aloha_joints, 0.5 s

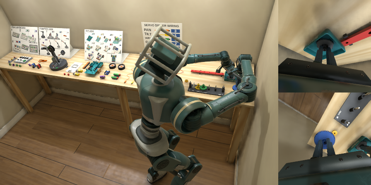R joints 95 9 -95 57 -83 89 -129, 573 -50 111, -1 -1 -100, 6 100 -1, 14. L joints 77 13 -76 44 66 -66 18, 702 130 36, 40 -9 -91, 23 97 1, 13. Torso joints 324. Base. Camera -378 -743 1067, 26 71 -66, 88 -45 -14
[1.351, 0.230, -1.324, 0.775, 1.149, -1.151, 0.319, 0.12, 1.656, 0.153, -1.665, 0.989, -1.453, 1.559, -2.246, 0.12, 0.324, 0.000, 0.000, 0.000]

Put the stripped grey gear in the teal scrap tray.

[1.351, 0.231, -1.324, 0.777, 1.148, -1.151, 0.320, 0.29, 1.656, 0.153, -1.665, 0.989, -1.453, 1.559, -2.246, 0.07, 0.324, 0.000, 0.000, 0.000]
